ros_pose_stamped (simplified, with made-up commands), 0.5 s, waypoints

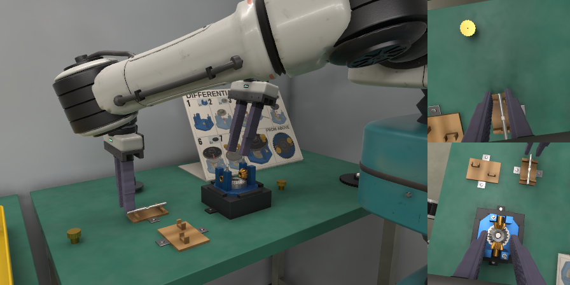R 501 51 147, -1 30 -95, 100 3 0, 40. L 564 318 43, 0 0 -100, 100 2 0, 22. Base. Camera -154 526 351, 83 -51 -23, -53 -85 -1
right_pose: {position: {x: 0.5008, y: 0.0513, z: 0.1465}, orientation: {x: -0.689, y: -0.708, z: -0.107, w: 0.110}}
right_gripper: {position: 0.0400}
left_pose: {position: {x: 0.5635, y: 0.3184, z: 0.0425}, orientation: {x: -0.698, y: -0.716, z: 0.001, w: 0.000}}
left_gripper: {position: 0.0225}
base: {forward: 0.0000, left: 0.0000, turn_left: 0.000}

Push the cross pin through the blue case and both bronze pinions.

left_pose: {position: {x: 0.5638, y: 0.3178, z: 0.0237}, orientation: {x: -0.699, y: -0.715, z: 0.000, w: 0.000}}
